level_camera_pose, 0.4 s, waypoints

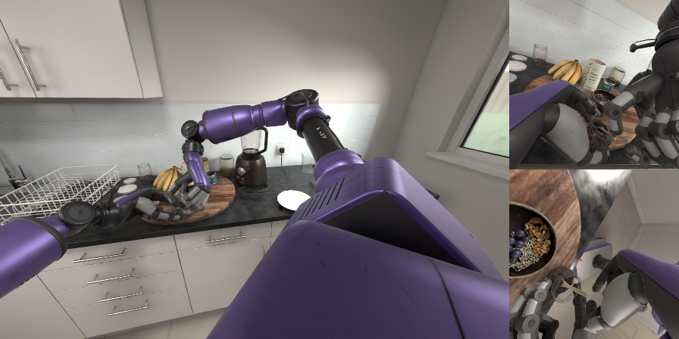R -321 445 581, -59 64 -49, 80 51 -30, 11, tips 30 56 195, 30 110 198, 11 76 129, -17 70 116, -37 68 104. L -356 498 643, 77 56 30, 36 0 -93, 74, tips 26 -30 218, 42 -132 220, 11 -129 220, -17 -75 98, -39 -74 89. Camera 569, 0 41 91, 100 -1 0
R420611395441564451580551470011t500500500i500500500m500500500r500500500l500500500 L411625411577556530536500407074t500500500i500500500m500500500r500500500l500500500

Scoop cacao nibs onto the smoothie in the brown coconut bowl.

R419614398440564452580552469011m500501500l501500500 L411625411577556530536500407059t499485498i499508499m500506499r499500500l501500500
